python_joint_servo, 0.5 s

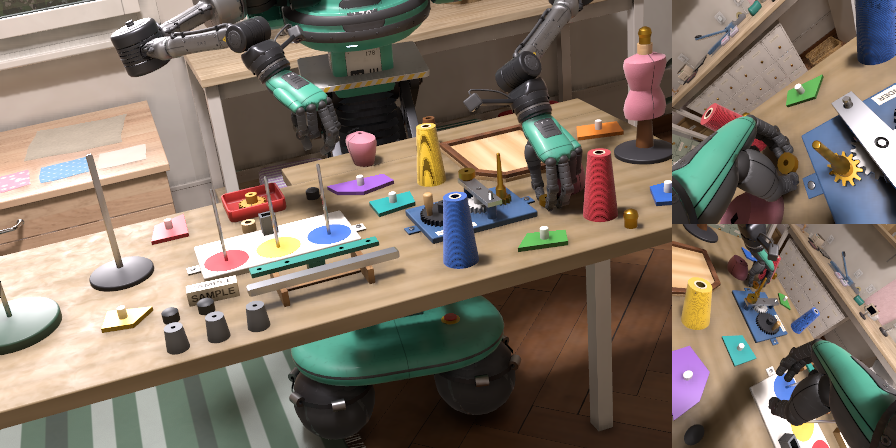R joints 75 58 -65 108 80 -62 2, 517 -135 140, 0 0 -100, 71 71 0, 30, tips 15 24 125, 24 69 125, 6 69 126, -10 40 66, -22 39 60. L joints 90 42 -100 82 50 -57 72, 636 235 16, 0 -2 -100, -97 -25 0, 26, tips 15 -25 125, 24 -65 126, 6 -67 125, -10 -40 66, -22 -39 60. Torso joints 225. Camera 2001 -187 671, -91 4 -42, 11 98 -14
right.servo_j([1.307, 1.008, -1.126, 1.886, 1.388, -1.075, 0.037])
right.gripper.move(0.030)
right.move_thumb(0.015, 0.024, 0.125)
right.move_index(0.024, 0.069, 0.125)
right.move_middle(0.006, 0.069, 0.126)
right.move_ring(-0.010, 0.040, 0.066)
right.move_little(-0.022, 0.039, 0.060)
left.servo_j([1.574, 0.735, -1.749, 1.437, 0.869, -0.997, 1.251])
left.gripper.move(0.026)
left.move_thumb(0.015, -0.025, 0.125)
left.move_index(0.024, -0.065, 0.126)
left.move_middle(0.006, -0.067, 0.125)
left.move_ring(-0.010, -0.040, 0.066)
left.move_little(-0.022, -0.039, 0.060)
torso.move(0.225)

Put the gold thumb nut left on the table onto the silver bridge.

right.servo_j([1.306, 1.009, -1.126, 1.886, 1.389, -1.075, 0.037])
right.move_thumb(0.015, 0.024, 0.124)
right.move_little(-0.021, 0.039, 0.060)
left.servo_j([1.589, 0.743, -1.739, 1.453, 0.881, -1.016, 1.240])
left.gripper.move(0.007)
left.move_thumb(0.017, -0.045, 0.119)
left.move_index(0.023, -0.055, 0.123)
left.move_middle(0.006, -0.059, 0.122)
left.move_ring(-0.010, -0.040, 0.061)
left.move_little(-0.020, -0.040, 0.054)
